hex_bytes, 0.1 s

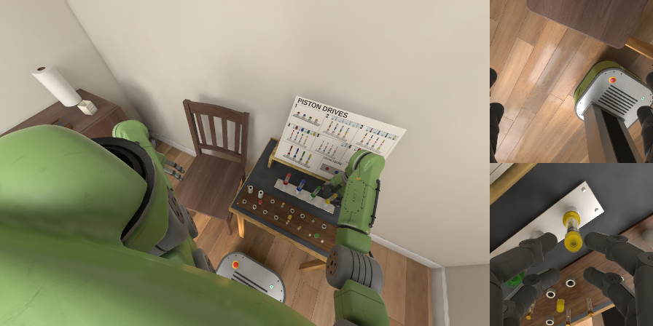R 373 714 300, 0 100 0, 47 0 -88, 23, tips 19 -19 146, 18 20 147, -18 19 146, -18 -19 146. L -339 650 365, 0 100 0, 100 0 4, 126, tips 18 74 147, 18 -74 147, -18 -74 147, -18 74 147. Base. Camera 835, 0 84 55, 100 0 0

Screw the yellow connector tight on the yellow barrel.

80C8318098017FD526D20800800800800800800800800800800800800800800800800800800000800800800800800800800800800800800800800800800
